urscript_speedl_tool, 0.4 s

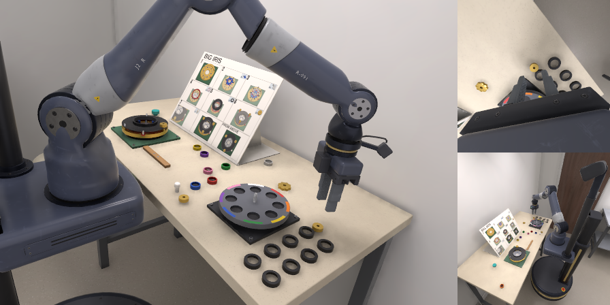R 253 384 608, -1 100 0, 17 1 -99, 35. Base. Camera 468, 4 43 90, 100 -9 0

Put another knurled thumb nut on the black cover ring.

speedl(in_tool([0.001, 0.004, 0.014, 0.00, 0.00, 0.00]), a=5)
rq_move(175)
set_base([0.000, 0.000, 0.000])
